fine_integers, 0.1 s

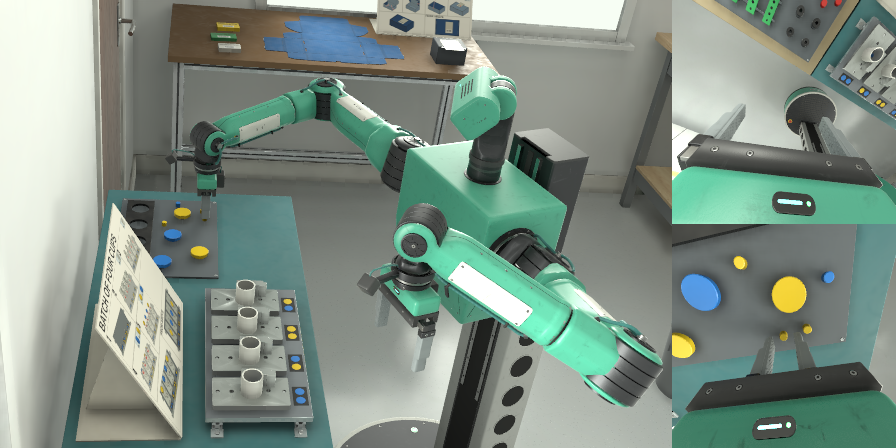R 452 -576 31, -1 0 -100, -33 -94 0, 29. L 474 379 337, 0 0 -100, 0 -100 0, 110. Camera 1174 1302 1228, -44 -74 -51, -89 45 12
45197,-57573,3092,30939,-5231,-111,2909,47410,37892,33683,-31402,-11,24,11000

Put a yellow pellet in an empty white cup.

45201,-57566,2786,30944,-5225,-112,2909,47418,37876,33684,-31407,-12,9,11000
